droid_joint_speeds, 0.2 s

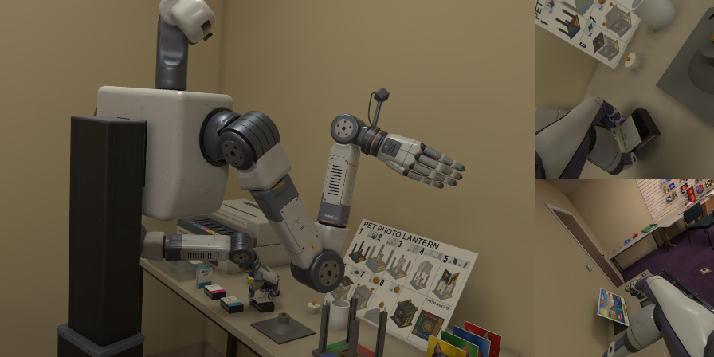R joints 28 13 17 141 120 105 -94, 368 -523 524, 66 -66 -36, -71 -71 0, 96, tips 15 -12 123, 21 106 124, 4 106 125, -13 107 122, -28 104 102. L joints 9 8 -47 91 -20 -65 23, 474 30 19, 13 30 -95, -92 40 0, 27, tips 15 -17 124, 16 -74 125, 6 -44 71, -10 -40 63, -21 -39 57. Torso joints 850. Base. Camera -704 -888 632, 78 61 -15, 63 -78 7

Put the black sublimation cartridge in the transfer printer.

[0.00, 0.00, 0.00, 0.01, 0.00, 0.00, 0.00, 0.00, 0.000, 0.000, 0.000, 0.000, 0.000, 0.000, 0.000, 0.000, 0.000, 0.000, 0.000, 0.000, 0.000, 0.000, 0.000, 0.03, 0.02, 0.04, 0.35, 0.10, -0.32, -0.17, 0.87, 0.001, -0.006, -0.001, -0.001, 0.006, 0.000, 0.000, 0.000, -0.005, 0.000, 0.000, -0.007, 0.002, 0.000, -0.006, 0.000, 0.000, 0.000, 0.00]
